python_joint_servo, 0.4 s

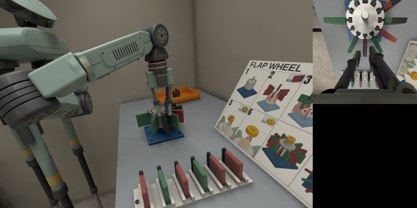R joints 91 107 -67 114 -65 103 -60, 571 -196 143, 0 0 -100, 100 0 0, 23. Torso joints 617. Base. Camera 464 -685 349, 16 93 -34, 97 -22 -14
arm.servo_j([1.583, 1.863, -1.167, 1.992, -1.126, 1.800, -1.048])
arm.gripper.move(0.023)
torso.move(0.617)
base.move(0.000, 0.000, 0.000)

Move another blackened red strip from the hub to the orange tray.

arm.servo_j([1.589, 1.815, -1.229, 2.050, -1.190, 1.752, -1.032])
arm.gripper.move(0.000)
